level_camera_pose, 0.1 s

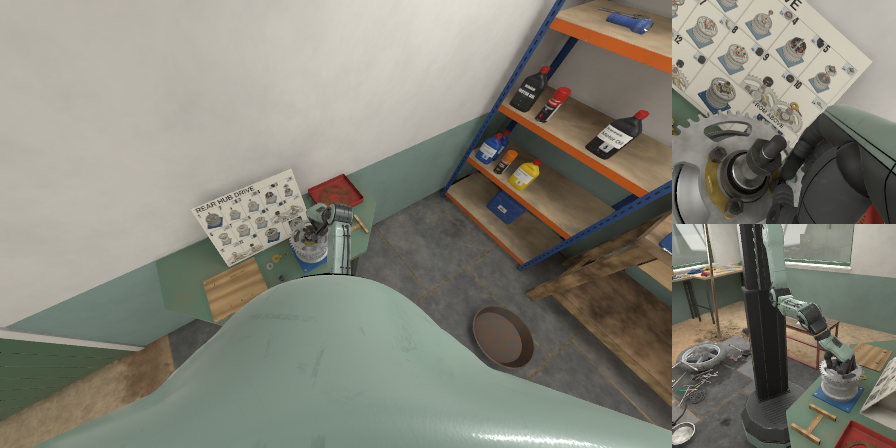R -76 848 505, 0 100 0, -59 0 81, 0, tips 23 42 128, 24 69 131, 8 52 82, -13 49 73. Base. Head -3 58. Camera 992, 0 85 53, 100 0 0
R481712376500600500441500581000t500500500i500500500m500500500r500500500 B500500500 E500500

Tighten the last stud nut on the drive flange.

R481712376500600500464500593000t501508496i501491496m500500497r500501498
